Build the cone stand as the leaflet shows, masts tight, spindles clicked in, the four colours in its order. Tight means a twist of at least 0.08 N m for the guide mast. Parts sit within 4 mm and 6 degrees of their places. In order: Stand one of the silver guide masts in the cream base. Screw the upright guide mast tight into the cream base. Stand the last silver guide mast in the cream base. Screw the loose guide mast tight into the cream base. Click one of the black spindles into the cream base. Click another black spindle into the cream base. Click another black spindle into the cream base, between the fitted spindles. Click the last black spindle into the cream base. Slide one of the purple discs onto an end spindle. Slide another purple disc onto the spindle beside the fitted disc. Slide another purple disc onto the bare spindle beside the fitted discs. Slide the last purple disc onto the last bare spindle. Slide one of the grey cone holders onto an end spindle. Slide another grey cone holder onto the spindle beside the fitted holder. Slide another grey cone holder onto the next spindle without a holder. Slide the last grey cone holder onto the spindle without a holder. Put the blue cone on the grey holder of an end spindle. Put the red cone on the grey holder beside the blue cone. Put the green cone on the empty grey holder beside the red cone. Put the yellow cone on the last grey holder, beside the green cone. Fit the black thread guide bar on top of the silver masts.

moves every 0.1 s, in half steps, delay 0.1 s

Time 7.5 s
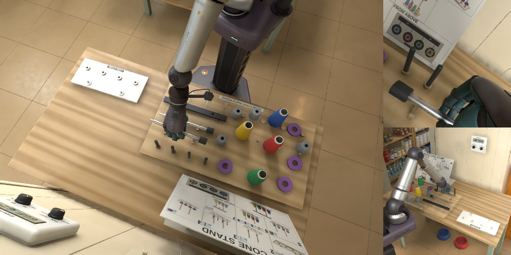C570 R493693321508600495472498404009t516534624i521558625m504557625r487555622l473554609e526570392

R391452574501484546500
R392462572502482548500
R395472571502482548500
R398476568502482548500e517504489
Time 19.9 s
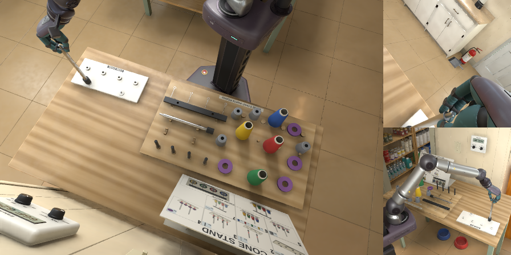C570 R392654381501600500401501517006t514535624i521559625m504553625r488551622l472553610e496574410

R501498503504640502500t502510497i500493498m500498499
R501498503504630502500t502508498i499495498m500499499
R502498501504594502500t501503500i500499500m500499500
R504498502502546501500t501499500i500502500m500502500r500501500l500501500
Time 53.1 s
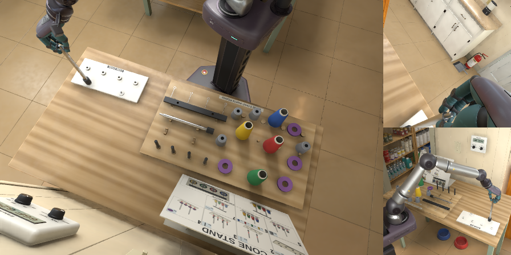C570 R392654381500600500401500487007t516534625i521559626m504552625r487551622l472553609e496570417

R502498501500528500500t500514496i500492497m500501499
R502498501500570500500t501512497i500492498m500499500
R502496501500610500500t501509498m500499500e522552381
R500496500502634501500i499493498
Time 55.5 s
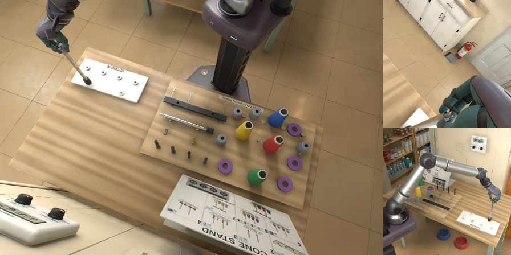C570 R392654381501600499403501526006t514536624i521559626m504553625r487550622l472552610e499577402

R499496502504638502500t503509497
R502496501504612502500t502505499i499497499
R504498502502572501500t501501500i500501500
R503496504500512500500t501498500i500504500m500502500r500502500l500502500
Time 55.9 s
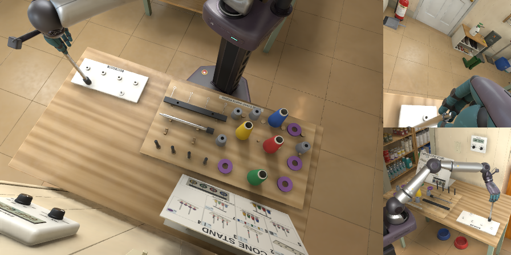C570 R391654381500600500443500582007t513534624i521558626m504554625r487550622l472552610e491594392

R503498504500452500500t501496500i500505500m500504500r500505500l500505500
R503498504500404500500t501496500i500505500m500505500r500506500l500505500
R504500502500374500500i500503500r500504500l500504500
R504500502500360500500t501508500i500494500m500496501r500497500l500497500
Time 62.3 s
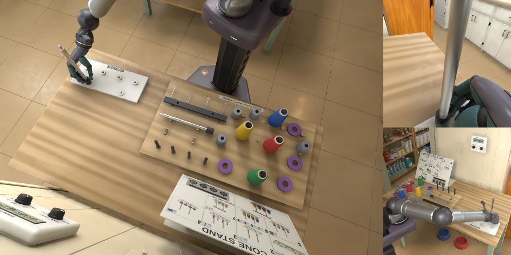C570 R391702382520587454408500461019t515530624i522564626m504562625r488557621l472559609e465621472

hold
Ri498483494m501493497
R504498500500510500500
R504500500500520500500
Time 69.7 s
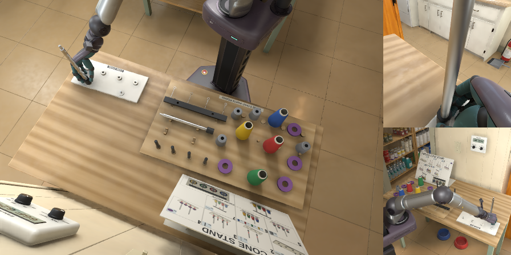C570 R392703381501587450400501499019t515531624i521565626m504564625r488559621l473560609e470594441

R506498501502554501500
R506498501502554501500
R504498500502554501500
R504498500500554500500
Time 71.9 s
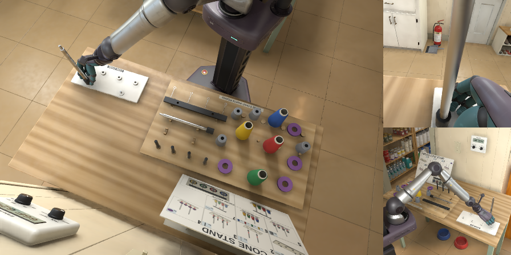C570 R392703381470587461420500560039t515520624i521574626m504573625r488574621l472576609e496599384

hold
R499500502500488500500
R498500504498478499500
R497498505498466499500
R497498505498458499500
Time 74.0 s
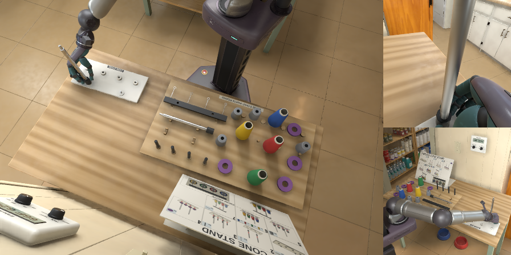C570 R391703381519587455408500461022t515528625i521565627m504564626r488566621l472566609e465622473

Rt500505498i500493498m500499499r500491500l500493500
Rt501514496i499489497m500497498l500494500
Rt502523492i499484495m500495497
Rt502524492i499483494m500493497
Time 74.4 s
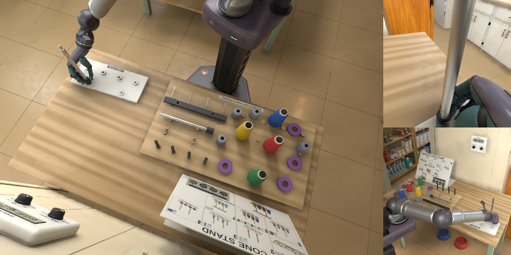C570 R391703381520587455408500461020t515530624i521564626m504564625r488557621l472559609e465622473

R504498502
hold
R504498502500504500500
R504498500500514500500
R504498500500526500500
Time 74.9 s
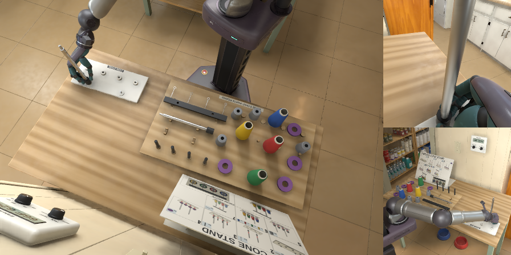C570 R392703382519587454407501463019t515531624i522564626m503563625r488557621l472559609e465621473

R507500499500538500500
R509500500500546500500
R509500500500550500500
R508500502500554500500
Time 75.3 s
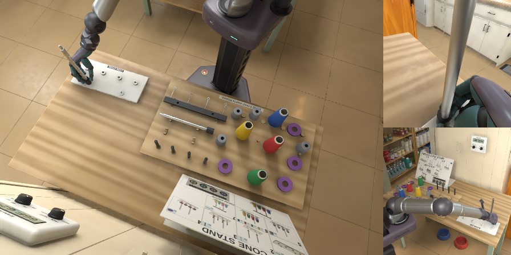C570 R392703381508587451401501484018t514531624i522564626m503564625r488557621l472559609e467604459

R506500501500554500500t505521493i498482494
R506500501502554501500
R506500501502554501500
R506498501502554501500
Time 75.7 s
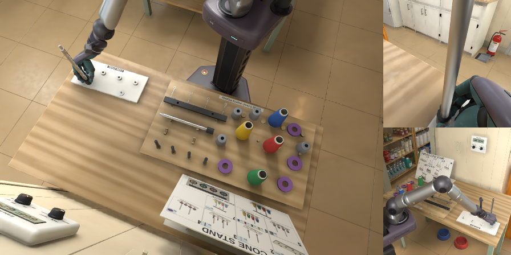C570 R392703381494587451401501513018t515531624i522564626m503564625r488557621l472559609e473591429

R506498501502556501500
R504498500502554501500
R504500500502552501500
R504498500502548501500
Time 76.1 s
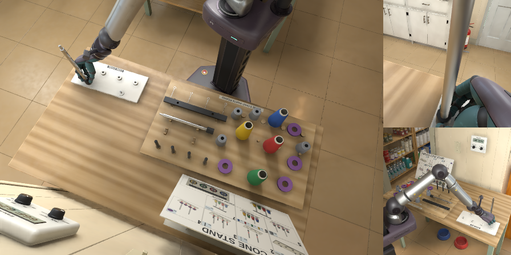C570 R392703381480587455409501541019t516530624i522564626m503563625r488557621l472559609e485591402

R504498500502544501500
R503498499500534500500
hold
R502498501
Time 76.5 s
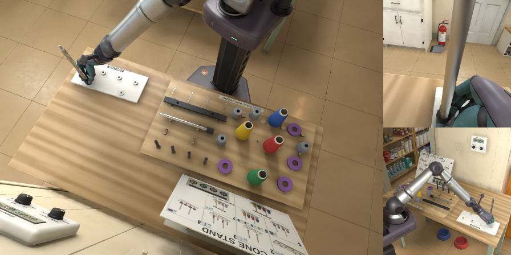C570 R392703381471587460419501559019t515530624i522564626m503563624r488557621l472559609e495598386

hold
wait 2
Rt501512497i499491498m501497500
R501498503499502502500t500499500i500499500m500499500
Rt500498500i500502500m500502500r500502500l500502500
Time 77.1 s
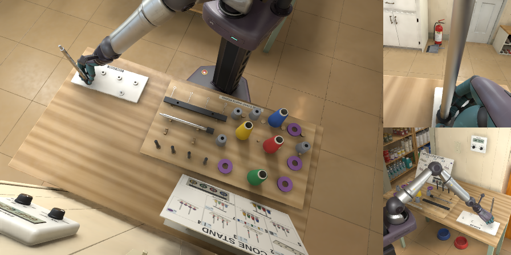C570 R392703381471587460420501560020t515529624i522564626m504563625r488557621l472559609e495599385

R502498501500500500500t500496499i500504499m500504499r500505500l500505500
R502498501t500491500i500511499m500511500r500511500l500514500
Rm500509500r500510500
Rt500495501i499505500r500511500l500510500
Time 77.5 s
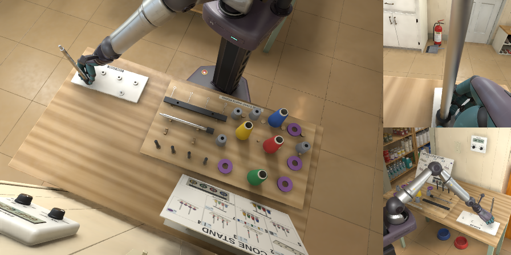C570 R392703381471587460420500560034t515522624i522572626m504570625r488565621l472568610e496599385

Rt500499500i499500500m500501500l500505500
Rt500501500
Ri500499500
R501500503500494500500
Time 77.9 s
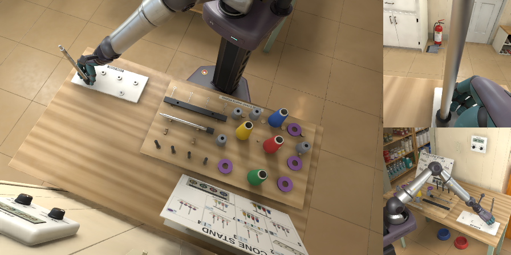C570 R392703381471587460420501560039t515520624i521574626m504573625r488573621l472575609e496599385

R499500502500484500500
R498500504500472500500
R498500504500462500500
R498498504500456500500
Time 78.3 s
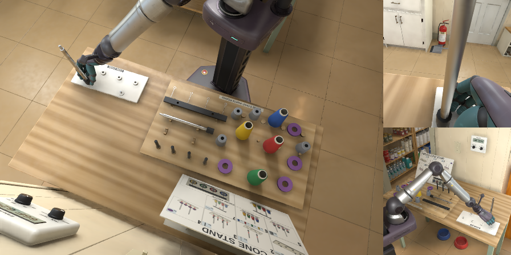C570 R392703381475587458415501553039t515520624i521574626m504573625r488573621l472576609e490594394

R498496504499450502500
R496496503499448502500
R496494503497446501500
R497494501497446501500
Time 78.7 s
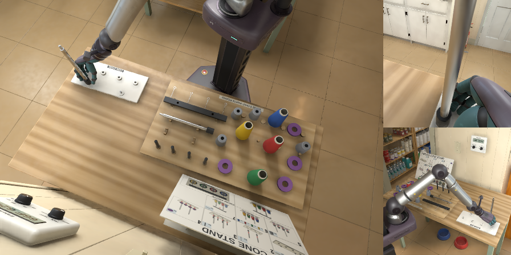C570 R392703381486587453404500529039t515520624i521573626m504573625r488573621l472576609e478590417

R497494501498446499500
R497494501497446501500
R495494502499446502500
R494492503499446502500
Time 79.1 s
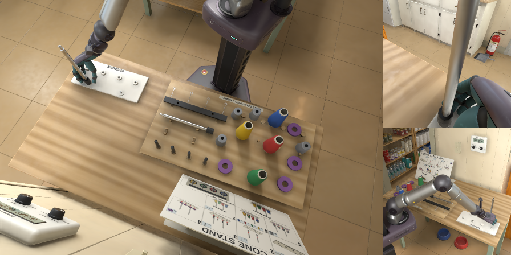C570 R393704381501587451400501499039t515520624i521573626m504573625r488573621l472576609e469597446

R494492503499446502500
R493492505497450501500t500505500i500494500m500496501r500496500l500496500
R494492506497456501500
R496494507497468501500t500505500i500494500m500495500r500496500l500496500
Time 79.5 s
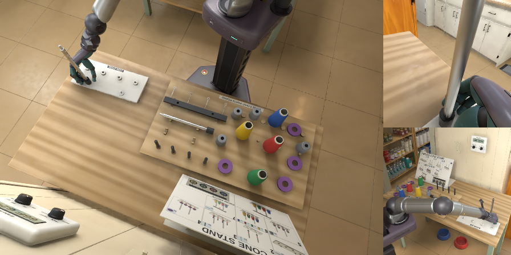C570 R392703381515587453404501471034t515523624i521570626m504571625r488571621l472574609e465617470

Rt500505500i500494500m500494500r500496500l500495500
Rt500504500i500494500m500494500r500496500l500495500
Rt500504500i500498500m500495500r500496500l500495500
Rt500504500i500499499m500494500r500496500l500494500
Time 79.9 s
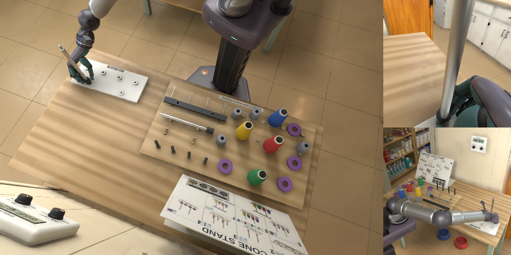C570 R391702382519587455408500461023t515528625i521566626m504565626r488566621l472568610e465623474

Rt500504499i500494498m501498499r500492500l500492500
Rt501512496i499489497m501497498
Rt501518494i499486496m501495497
Rt502519493i499485496m500494497
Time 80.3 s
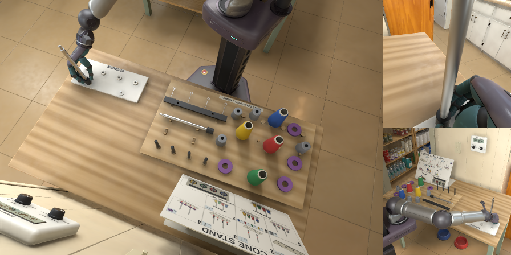C570 R391703382519587454408500461020t515530624i521565626m504564625r488558621l472560610e465623474

Rt501515495i500487496m500495498
R503498499
R503498499500508500500
R505498498500520500500i499488497
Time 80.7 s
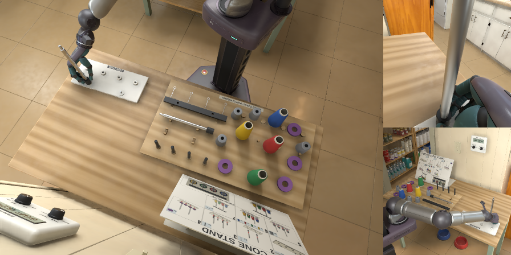C570 R391703382519587454408500461019t515530624i522564626m504563625r488558621l472559609e465623474

R507498499500534500500
R508500498500544500500
R509502500500550500500t504517495i498487496m500494498
R509502500500552500500t504520494i498486495
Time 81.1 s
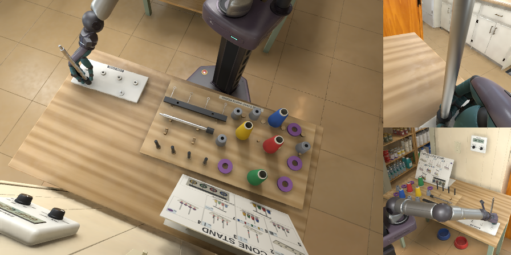C570 R392703381511587452402500478019t514531624i522564626m504564625r488558621l472559609e466607462

R509500500500552500500t505522493i498484495m501493498
R508500502500554500500t505521493
R506500501502554501500m501492497
R506500501502556501500t506520493i499483494
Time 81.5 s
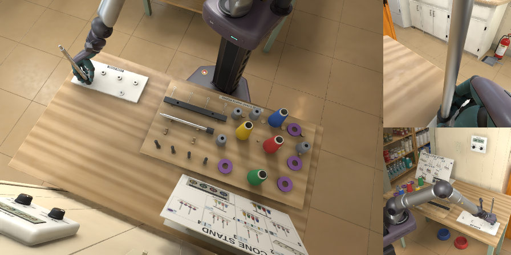C570 R392703381498586450400501506018t513532623i521565626m504564626r488558621l472559609e472592433

R504498500502556501500
R504500500502556501500
R504498500502554501500
R504498500502552501500
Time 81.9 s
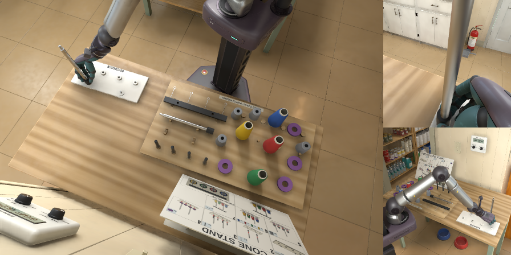C570 R392703381485587452405501531018t513531623i522564626m504564625r488558621l472559609e480590411

R504498500500546500500
R503498499500540500500t509521493m500492497
R502498501500528500500
Rt512521493
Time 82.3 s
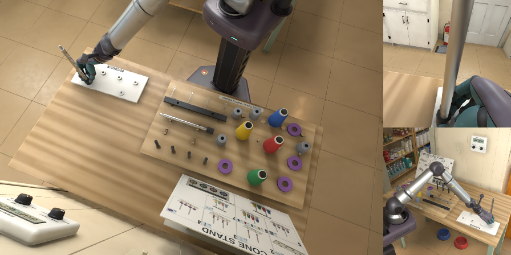C570 R392703381473587458417501556018t511532623i522564626m504564625r488558621l472559609e494597388

hold
hold
Rt513521493
hold
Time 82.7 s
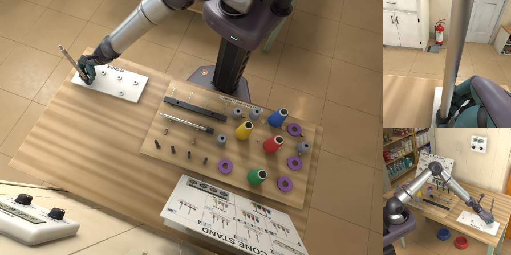C570 R392702381471587460419501559018t511532623i522564626m504563625r488558621l472559609e495598386

Rt507511498i499491498m500496499
R499500502501504503500t499500500i500499500m500500501
Rt500498500i500502500m500502500r500502500l500502500
R500500500500502500500t500497500i500504500m500505500r500505500l500505500
R500500500500500500500t502491500i500511499m500510499r500511500l500514500
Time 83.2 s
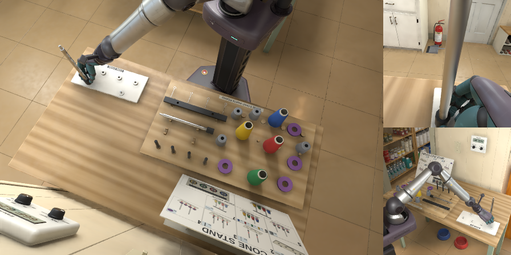C570 R392702382470587460420500560022t509529623i522566626m504564626r488559621l473560610e496599384

Rt505490501i499509499r500510500l500512500
Rt504493501i499504499m500505500r500510500l500510500
Rt503498500r500506500
hold
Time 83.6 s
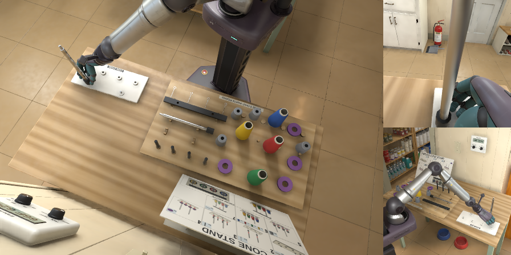C570 R392702381470587460420500560040t514519624i521574625m504573625r488571621l473574610e496599384

Rt501501500
hold
R507488508
R513474518
R523452530
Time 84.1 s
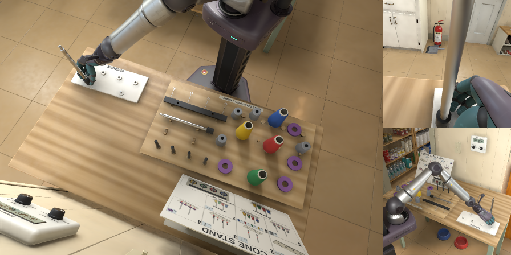C570 R392702382470587460420500560039t515521624i521574625m504573625r488573621l473575610e496597385

R533436540503496499500
R554420540504486500500
R576414531506474501500t500503500i500496500m500497500r500498500l500498500
R598422511508462502500t501506499i500497499m500498499
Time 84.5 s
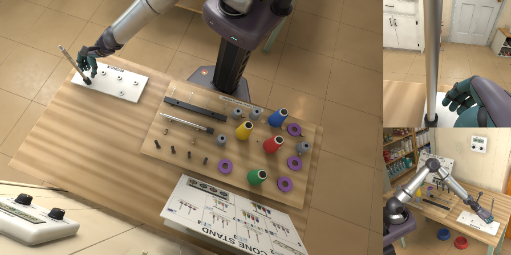C570 R398692387471587461418499557038t515521624i521574625m504573625r488573621l473575610e500584393

R613440487508456502500t500502500i500497500m500498500
R616460469510452503500t500507499i500497500m500498500
R614476456510450503500t500498500i500502500m500501500e545440551
R608488451510448503500i500501500m500499500e537454542
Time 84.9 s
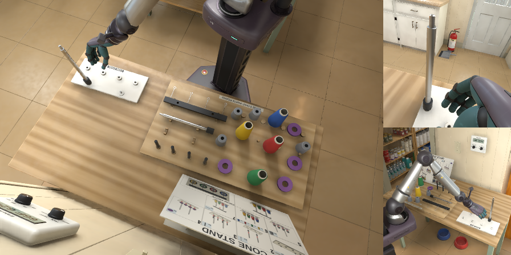C570 R415683386479589459407495537029t515527624i521569625m504570625r488571621l473573610e508569403

R601494450510448503500i500501500e528464537
R595500448508448502500m500499500e519472533
R589502447508450502500e515478528
R587506447510450503500e509482525
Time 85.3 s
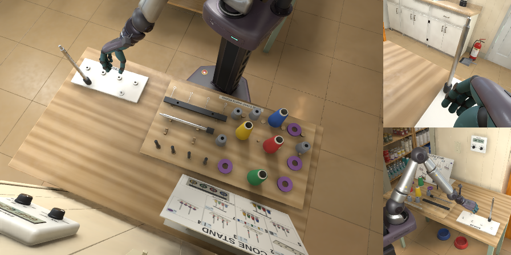C570 R432682378489591460401492509033t515523624i521571625m504570625r488571621l473573610e513564408

R584506447511450501500e508486523
R584506447510450503500
R582506448510450503500
R583508449510450503500
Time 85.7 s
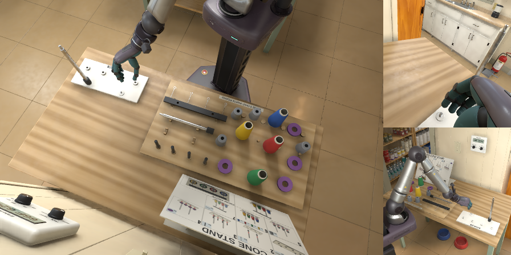C570 R445683369498593464402491481033t515523624i521571625m504570625r488571621l473573610e514562411

R582506448510450503500
R582508448511450501500
R583508446511450501500
R584508447510448503500
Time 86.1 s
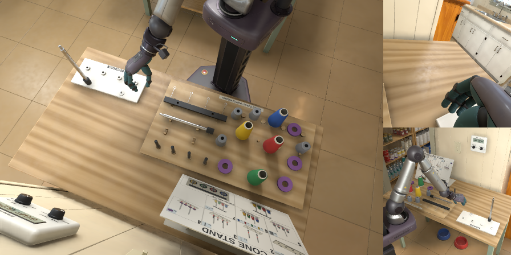C570 R459685361506595470411492455033t515523624i521571625m504570625r488571621l473573610e515561413

R588506445508448502500
R591506444508450502500
R592508442510450503500
R595510440510450503500
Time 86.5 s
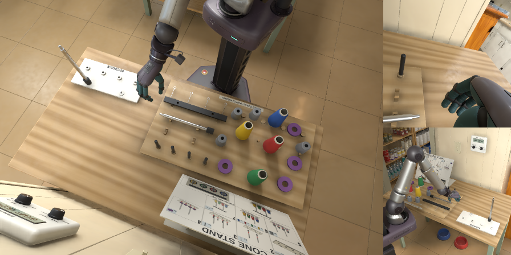C570 R473686352512597478427493432033t515523624i521571625m504570625r488571621l473573610e515561413

R602514436510450503500
R608518433510450503500
R612522430510452503500e500518462
R605528434508458502500e505522453
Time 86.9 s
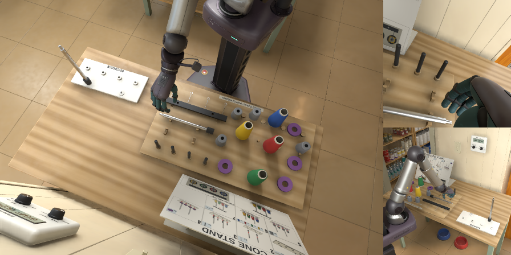C570 R489689342515598487449497414033t515523624i521571625m504570625r488571621l473573610e514563410

R593534443506466501500e508524446
R566538460504476500500e507526449
R541536479
R518524491500492500500
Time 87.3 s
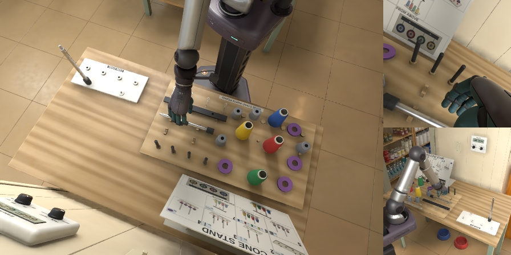C570 R503694333516599494465500406033t515523624i521571625m504570625r488571621l473573610e516567402

hold
hold
R499500502
hold
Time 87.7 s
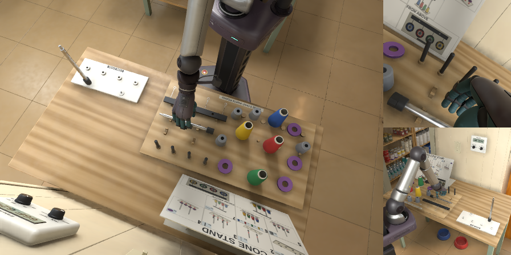C570 R504696332516599494467500405033t515523624i521571625m504570625r488571621l473573610e516568400

hold
R499508502
R497518501
R497532501
R499542502t500503500i500497500m500495500r500496500l500496500
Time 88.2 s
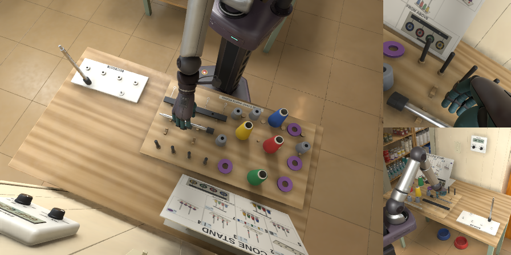C570 R504698332516599494467500405033t515523624i521571625m504570625r488571621l473573610e516569398

R499542502
R499536502i500496500m500495500r500496500l500496500
R499522502t500503500i500497500m500495500r500496500l500495499
R499512502500502500500i500496500m500495500r500496500l500495500
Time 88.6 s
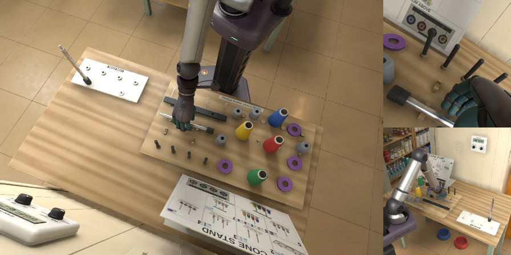C570 R504705332516599494467500405026t515526624i521567625m504565625r488567621l473569610e516573392

R500504504t500503500i500496500m500495500r500496500l500495500
R501500503500500500500t500503500i500496500m500495500r500496500l500495500
Ri500496500m500495500r500496500l500494500
Rt499503501i500496501m500500499r500496500l500494500
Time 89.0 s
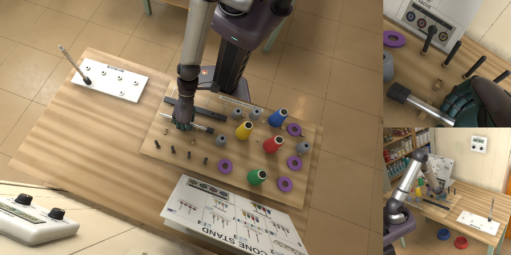C570 R504706332516599495467500406017t516529624i521562625m504559626r488562621l473562609e516574392

Rt499503500i500496500m500501499r500496500l500495500
Rt500504500i500495500r500496500l500494500
Rt500505500i500498499r500501500
Rt500502500l500500499
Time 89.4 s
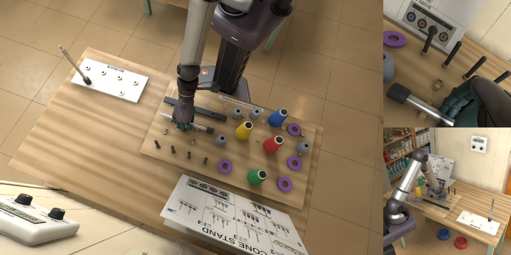C570 R504706332516599494467500405013t515532624i521559626m504560625r488558622l472556610e516574392

Rt501505499i499496499m500499500r500499500l501500499
Rt501511496i499492498m500498499r500499500
R500492504t501515495i499490497m500496499r500498499
R501478503r500497499
